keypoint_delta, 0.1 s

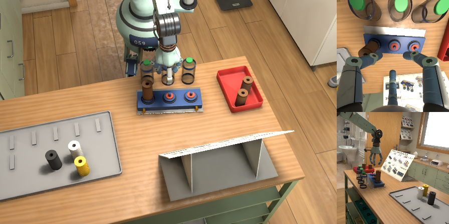R 11 1092 926, 1 100 0, 92 -1 -39, 54, tips 0 -35 146, 30 17 146, -31 17 147. Base. Camera 1276, 1 83 56, 100 -1 0

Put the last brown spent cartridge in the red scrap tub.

R446507492495499504501501495t500500500i500500500m500500500
